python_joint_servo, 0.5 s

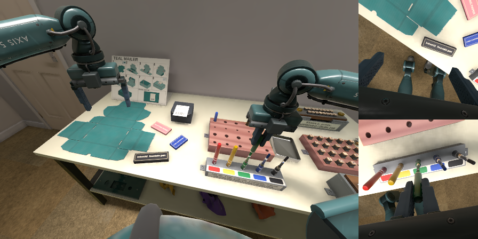R joints 116 77 -108 128 -81 92 -108, 341 -313 192, 1 0 -100, -39 -92 0, 13. L joints 108 30 -92 83 -75 99 -126, 506 139 281, 0 0 -100, 0 -100 0, 110. Torso joints 336. Base. Camera 113 -16 514, 76 -14 -64, -19 -98 0
right.servo_j([2.033, 1.352, -1.889, 2.226, -1.417, 1.614, -1.885])
right.gripper.move(0.013)
left.servo_j([1.884, 0.521, -1.600, 1.442, -1.316, 1.730, -2.203])
left.gripper.move(0.110)
torso.move(0.336)
base.move(0.000, 0.000, 0.000)

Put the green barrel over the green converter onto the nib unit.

right.servo_j([1.956, 1.359, -1.968, 2.241, -1.527, 1.501, -1.881])
right.gripper.move(0.000)
left.servo_j([1.885, 0.520, -1.600, 1.441, -1.316, 1.731, -2.204])
